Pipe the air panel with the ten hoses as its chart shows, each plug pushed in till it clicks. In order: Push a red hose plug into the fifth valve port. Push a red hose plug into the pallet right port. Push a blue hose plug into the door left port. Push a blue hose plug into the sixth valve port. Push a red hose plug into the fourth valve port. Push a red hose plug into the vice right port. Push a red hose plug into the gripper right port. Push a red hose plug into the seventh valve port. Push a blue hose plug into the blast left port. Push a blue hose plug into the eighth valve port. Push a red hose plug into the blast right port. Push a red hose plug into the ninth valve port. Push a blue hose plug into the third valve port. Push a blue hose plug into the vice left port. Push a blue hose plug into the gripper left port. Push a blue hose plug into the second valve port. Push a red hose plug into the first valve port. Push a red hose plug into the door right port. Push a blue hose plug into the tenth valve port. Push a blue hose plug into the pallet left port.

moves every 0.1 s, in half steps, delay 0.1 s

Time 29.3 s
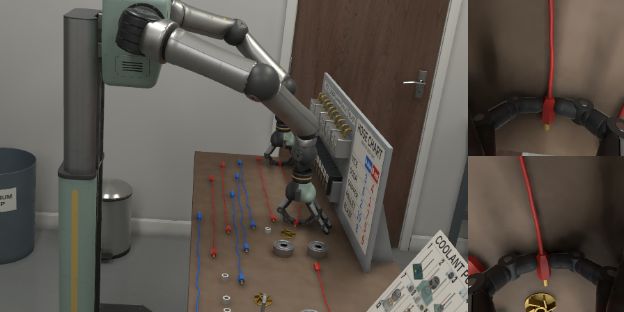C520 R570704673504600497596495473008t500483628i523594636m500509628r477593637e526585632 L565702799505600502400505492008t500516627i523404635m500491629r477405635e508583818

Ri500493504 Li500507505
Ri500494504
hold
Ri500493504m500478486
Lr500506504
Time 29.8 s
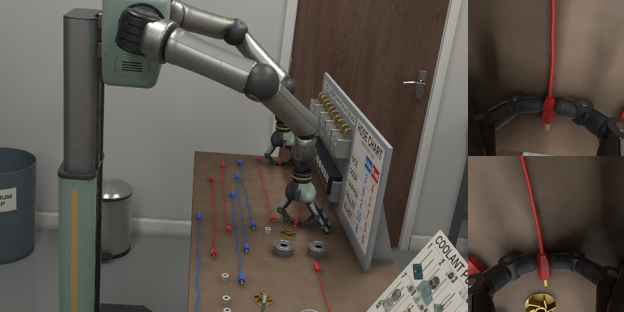C520 R570704673505600497596495473008t500484628i523593636m500509628r477593637e526585632 L566702799506600502400506492008t500516628i523406636m500491629r477407637e508582819

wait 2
R493502500 L490504499
R493494500501498502500e499506498 L483498499
R490472503501496502500e496500486 L469488495
R485448506503490501500t500517488i500493504m500478487r500497502 L455474492
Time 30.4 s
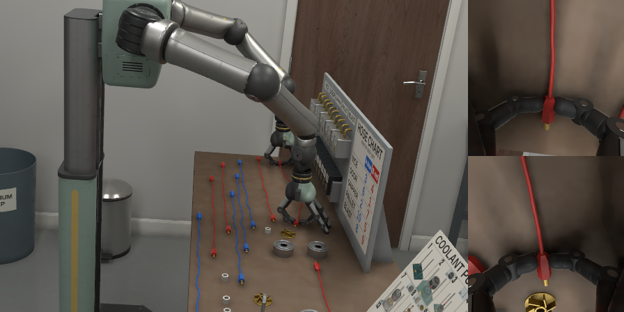C520 R569703673505600497596495474008t500484628i523590638m500509628r477591639e525585630 L564702799506600502400506492008t500516628i523407637m500491629r477408638e506581821

R477424509502476496500i500493504 L451458488499506498500t500483489i500504503m500523485r500505503
R467410511505464492500i500493504 L451444480495514491500
R461402512507456491500i500494503e489438451 L452434470492524486500r500503502
R456404512506452490500i500495503r500499500e486438453 L457426463489534481500m500523485r500503502
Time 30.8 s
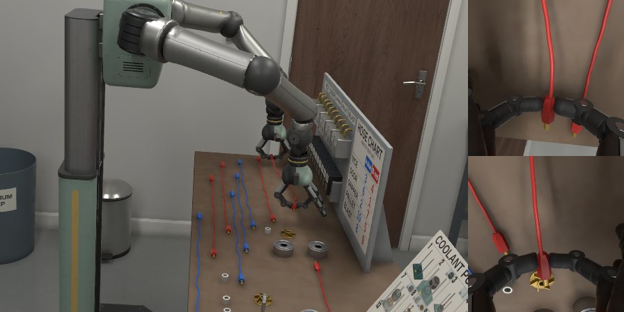C520 R564686675509600501599491494008t500484628i523582643m500509629r477589640e523574618 L554692795510600499400510500008t500516628i523411640m500490629r477414641e498573833

R457414514506450490500e483446456 L460424456484540477500
R458424511507450491500r500498501e480456458 L457430456483542475500i500499499r500501500
R459430513507450491500r500495503 L460438456486542476500
R459438513506448490500 L460446456486544476500
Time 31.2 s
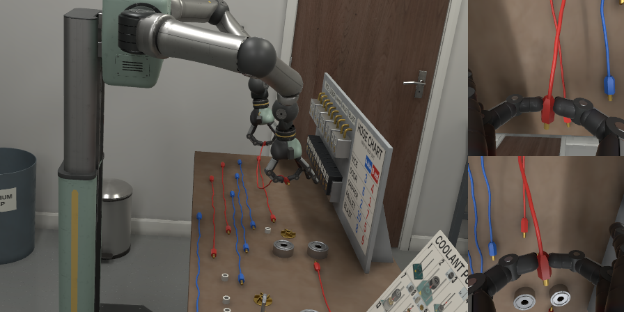C520 R556667679515598510594483531008t500484628i523578645m500509629r477587641e518563608 L545676785525595483408528527008t500516628i523413641m500490629r477416643e483567846

R459442513506450490500 L460450456483544475500r500503501e434492537
R459440513507450491500 L460450456483544475500e435494532
R459442513508450490500 L460452456485542474500t500484488r500504502e440502524
R459442513507450489500 L460454456485542474500r500504502e445500521
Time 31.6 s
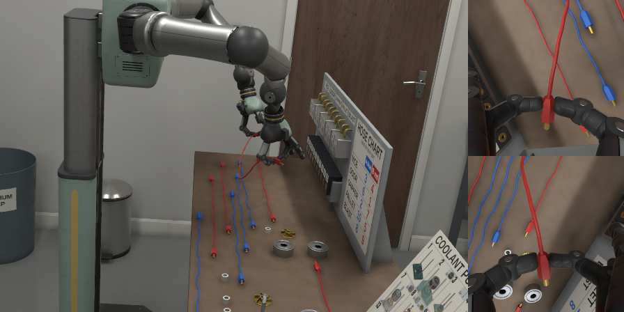C520 R547654682517596521573473563008t500484628i523578645m500509629r477583644e512556600 L537665775533587463429549551008t500516628i523415643m500490629r477419644e468566853

R458442511506450490500 L463454457483542475500e447504517
R464442514506450490500t500517487m500479488 L468456458484542477500e459504513
R477450523503452493500 L484474465484540477500e484502505
R495460535495456496500 L512494477482536481500e516504495
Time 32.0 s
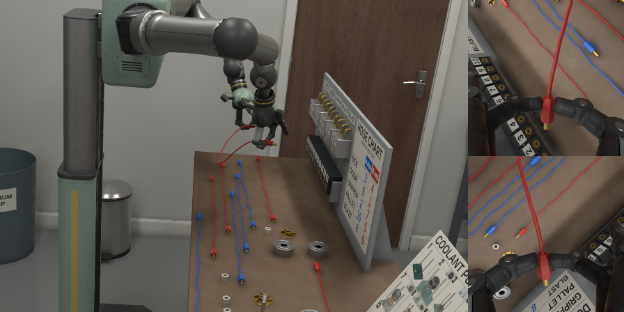C520 R539641686515594532541465584008t500484628i523578645m500509629r477582644e507552595 L529656766533575443458566562008t500516628i523415643m500490629r477422645e459567856

R531476556486460499500 L549526492480534486500e553514483
R561490575479464501500 L579552504479530489500
R576500588476468503500 L594564509478526490500m500523486
R577502589473468502500e564470667 L595566511476526491500
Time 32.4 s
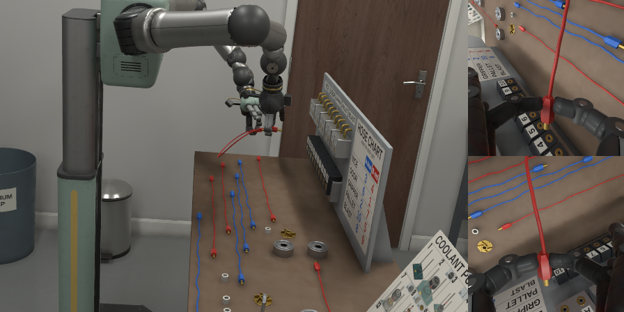C520 R547637699506597524514475596008t500484628i523578645m500509629r477582644e521545619 L542663764524562425481578559008t500516628i523415643m500490629r477422645e475572849

R572504583475470501500e546476671 L590562502480524491500
R570508567479476501500 L585554491486518492500
R568520543487484498500 L577546473491510496500
R567532523495492499500 L569536456496504498500
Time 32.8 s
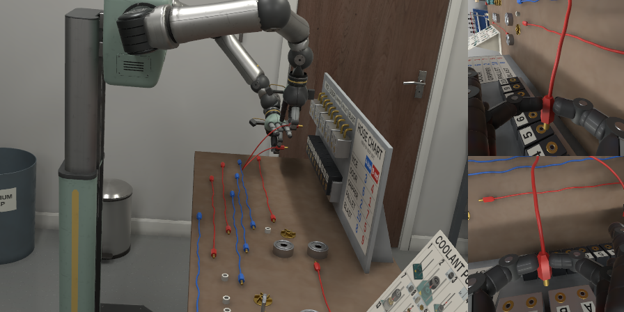C520 R564639717501600507494493600008t500484628i523578645m500509629r477582644e529543651 L562676764513549414495587549008t500516628i523415643m500490629r477422645e494587834

R558540507497498499500 L556530453
R543536502 L540522458
R523524500 L522516471
R507512500501500497500 L509508480
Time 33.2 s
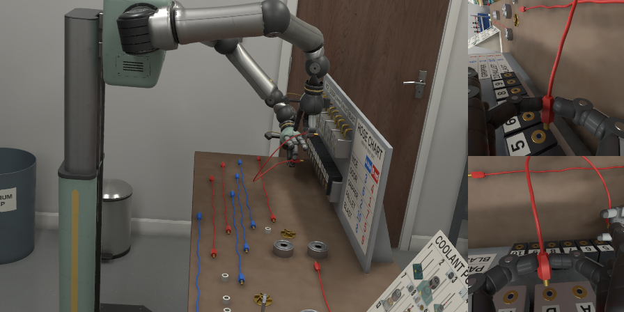C520 R576648719500600505492495600008t500484628i523578645m500509629r477582644e530549661 L574682754512549413496587548008t500516628i523415643m500490629r477422645e501594822

L501502490
hold
L499498498
hold
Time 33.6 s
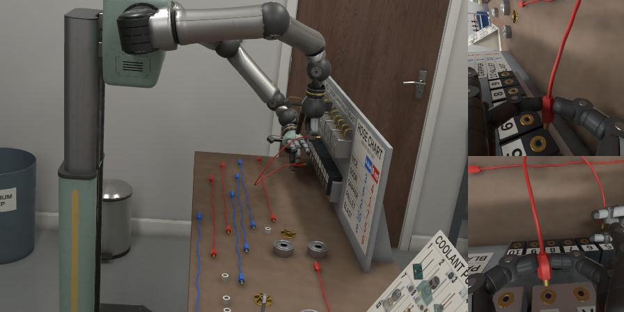C520 R576649719501600505491495599008t500484628i523578645m500509629r477582644e530549661 L575683753513549414496587549008t500516628i523415643m500490629r477422645e501595821

hold
hold
hold
R497498495 L498496497
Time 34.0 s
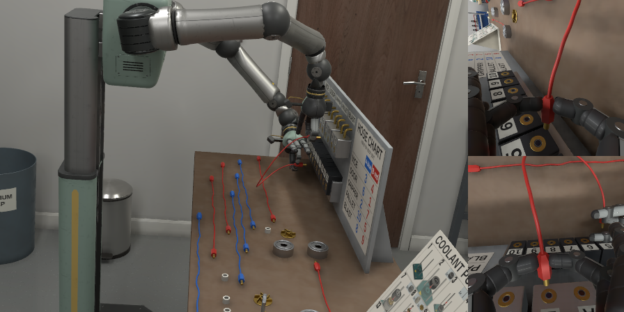C520 R577649719501600506492495599008t500484628i523578645m500509629r477582644e530549661 L575683753513549414496587549008t500516628i523415643m500490629r477422645e501595821

Rt500517486m500479489 L498496497
hold
hold
R503504501501500495500 L508488502499496498500t500483488m500522487
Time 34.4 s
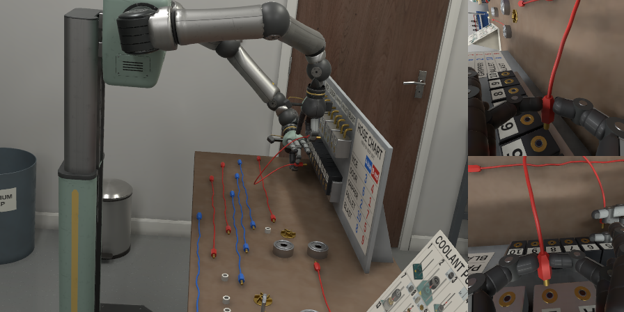C520 R577649719501600506492495599008t500485627i523578645m500510630r477582644e530549660 L575683753513549414496587549008t500516628i523415643m500490629r477422645e501595821

R510508506501502490500t500516488m500477486 L520478507
R514502503500502493500t500518488m500473482 L521484504499496498500
R516496500 L516492500
R515496498 L511500496500500500500
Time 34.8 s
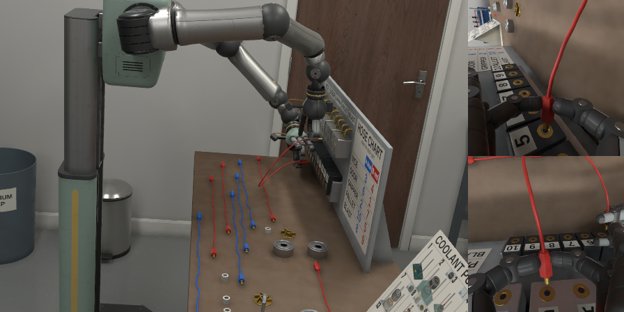C520 R580650720506600506492495600008t500486627i523578645m500511632r477582644e530550661 L579681754516548414496588548008t500516628i523415643m500490630r477422645e502595820

R513500499 L509500492
R511502498 L508502490
R508504498t500517488m500472481 L507502491
R506506499 L505498497
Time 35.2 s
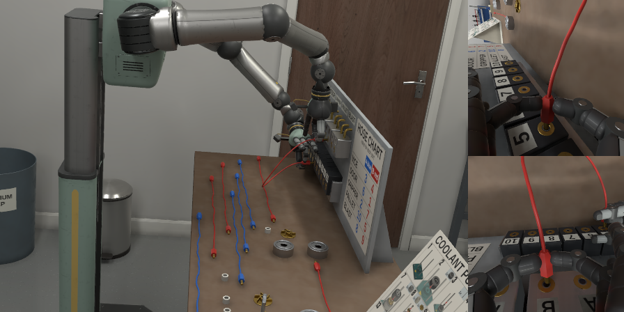C520 R583650720506600506492495600008t500486627i523578645m500511632r477582644e530552664 L582681753515548414496588548008t500516628i523415643m500490630r477422645e503596817

R511506498 L505496504
R512502497 L507494508500498500500
R515496498499498498500m500472479 L510494508501494497500
R517492501500494496500
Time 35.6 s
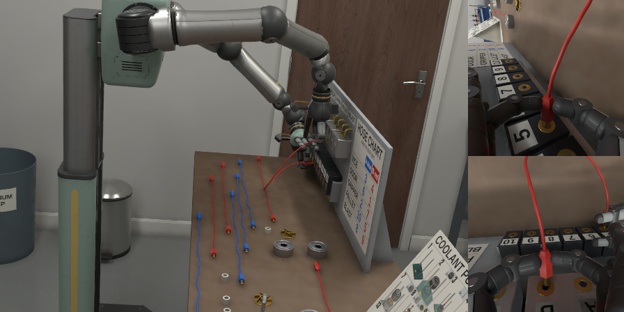C520 R583651720506600506492495600008t500486627i523578645m500511632r477582644e530553666 L583680754516548414495588548008t500515628i523415643m500490631r477422645e503597817

R516490504501490495500 Lt500482487m500526483
hold
R515492502t500517489m500472476
hold
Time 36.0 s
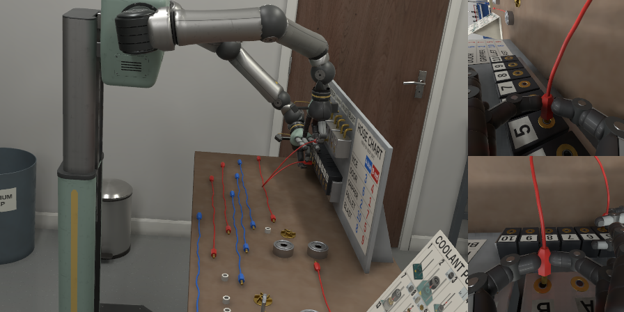C520 R584651721507600506487495599007t500486628i523578645m500510632r477582644e530552666 L583680754518548414495588548008t500515628i523415643m500489632r477422645e503597817

hold
hold
hold
Lm500527481
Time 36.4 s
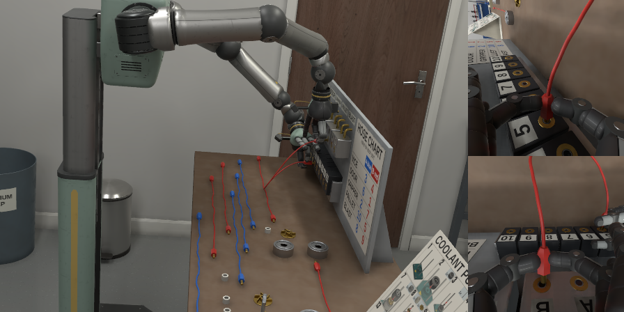C520 R584651721507600506487495599007t500485629i523578645m500510632r477582644e530552666 L583680754518548414495588548007t500515628i523415643m500490632r477422645e503597817

hold
hold
hold
hold
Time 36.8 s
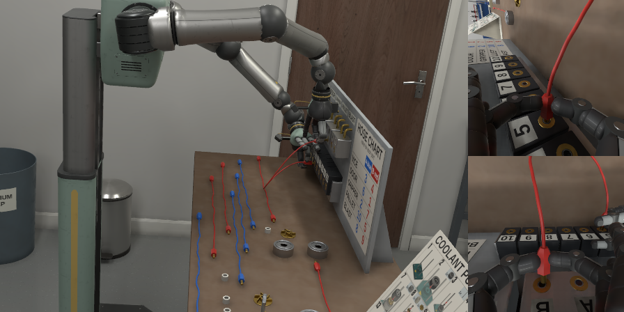C520 R584651721507600506487495599007t500485629i523578645m500510632r477582644e530552666 L583680754518548414495588548007t500515628i523415643m500490632r477422645e503597817

L513496502501496497500
L520496502500492496500
L525496504
L525496504
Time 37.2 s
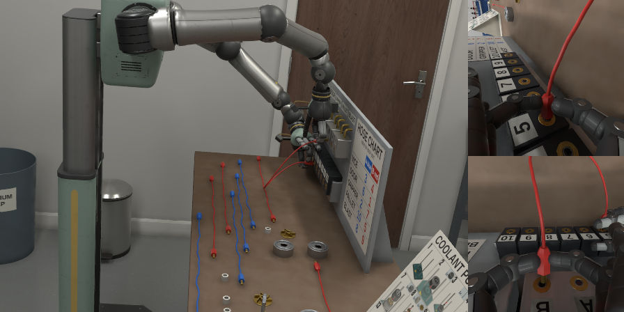C520 R584651721507600506487495599007t500485629i523578645m500510632r477582644e530552666 L584681754521547414495588547007t500515628i523415643m500490632r477422645e503598817

L527496502
L529494501t500483489m500527478
hold
L528494504
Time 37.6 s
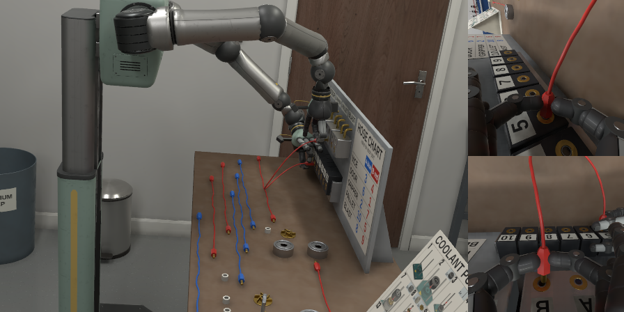C520 R583650721507600506487495599007t500485629i523578645m500509632r477582644e530553666 L585681754521547414494588547007t500515628i523415643m500490631r477422645e504599815

hold
L528492504
hold
hold
L526492505501496495500
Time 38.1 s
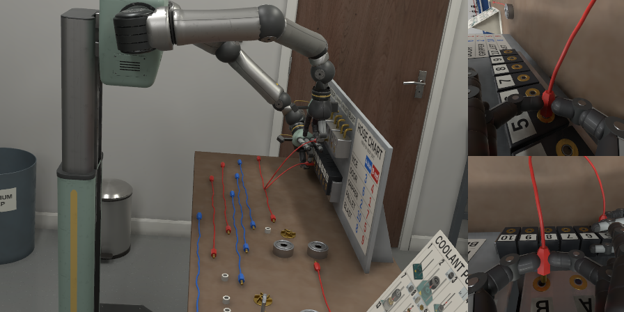C520 R583650721507600506487495599007t500485629i523578645m500509632r477582644e530553666 L586681754521547414494588547007t500515628i523415643m500491631r477422645e504599815

hold
L526492505501496495500
L528492504501494495500
hold
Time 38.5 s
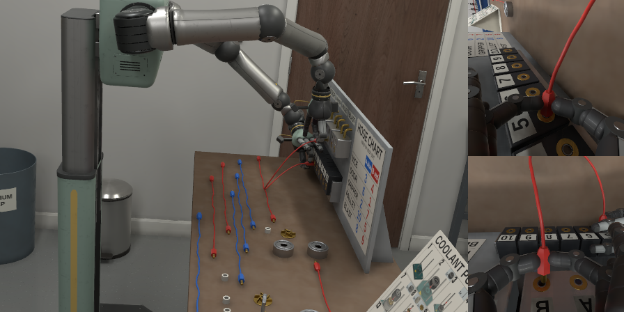C520 R583650721507600506487495599007t500485629i523578645m500509632r477582644e530553666 L586681754523547415495588548007t500515628i523415643m500490631r477422645e503599816

L527492502
L528492500
L530492499
L530494499
L528496497
L530496499
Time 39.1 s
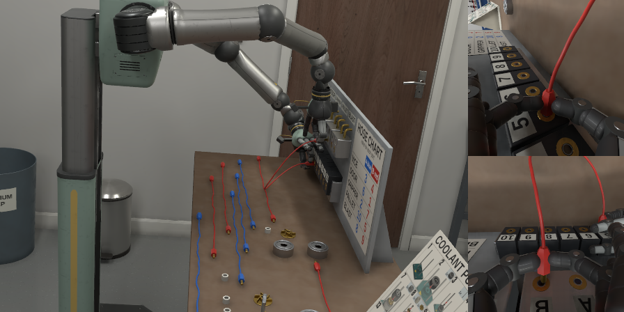C520 R583650721507600506487495599007t500485629i523578645m500509632r477582644e530553666 L586681754524547415495588547007t500515628i523415643m500490631r477422645e503599816

L528496500
hold
L522496501
hold
